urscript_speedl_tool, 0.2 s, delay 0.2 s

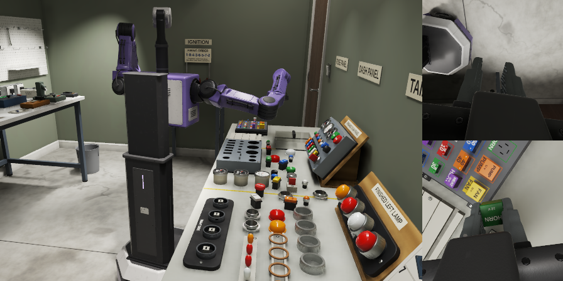R 336 388 1867, -19 94 27, 82 1 57, 27. L -486 389 2150, 0 100 0, 36 0 93, 28. Base. Camera 520, 0 29 96, 100 -1 0

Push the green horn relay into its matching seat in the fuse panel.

speedl(in_tool([0.069, 0.105, 0.103, 0.41, -0.01, -1.11]), a=5) # right
rq_move(255) # right
speedl(in_tool([0.000, 0.000, 0.000, 0.00, 0.00, 0.00]), a=5) # left
rq_move(178) # left
set_base([0.000, 0.000, 0.00])
